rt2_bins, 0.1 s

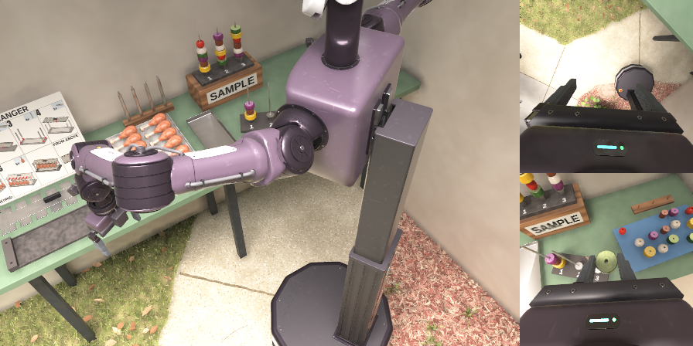R 361 -443 230, 52 -47 -71, -67 -74 0, 39. L 450 430 293, 0 0 -100, 0 -100 0, 110. Base. Camera -237 761 1245, 37 -54 -76, -86 -50 -7

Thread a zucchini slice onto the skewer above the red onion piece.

0 138 138 129 128 128 129 186 128 128 128 128 128 128 0 128 128 128
